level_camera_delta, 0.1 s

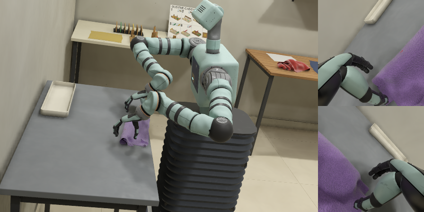R 13 772 1749, -2 100 0, -100 -2 8, 61, tips 13 3 105, 18 76 106, 3 76 105. L -11 770 1493, -1 100 0, 100 1 -8, 63, tips 12 -2 104, 18 -77 105, 3 -77 105. Base. Camera 811, 6 38 92, 99 -16 0

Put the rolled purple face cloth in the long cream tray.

R503515502500500499501t500500500i500500500m500500500 L505517502500500501499t500500500i500500500m500500500 B500500500
